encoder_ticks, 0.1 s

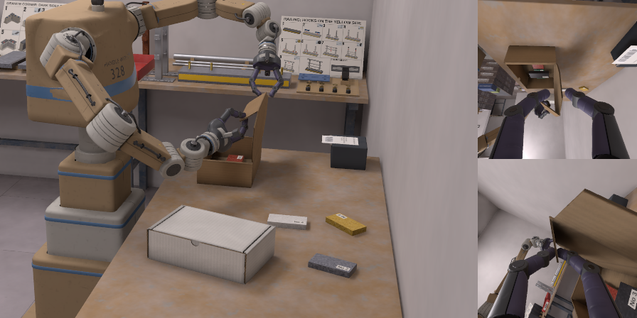R joints 60 44 -103 92 39 23 -131, 482 -83 196, 44 88 20, 40 1 -92, 0, tips 0 -9 146, 0 5 146. L joints 109 44 -113 76 -44 45 -32, 505 215 203, 9 -70 -71, 99 12 0, 24, tips 0 21 146, 0 -20 147. Torso joints 446. Base. Camera 785 -2034 786, -15 93 -34, 98 17 3
2735,2546,878,3094,2486,2311,554,0,0,-9,146,0,5,146,3284,2543,767,2911,1550,2566,1683,24,0,21,146,0,-20,147,446,0,0,2048

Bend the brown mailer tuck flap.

2736,2549,878,3098,2474,2302,564,0,0,-7,145,0,3,145,3284,2544,768,2912,1550,2566,1683,24,0,20,147,0,-20,147,446,0,0,2048
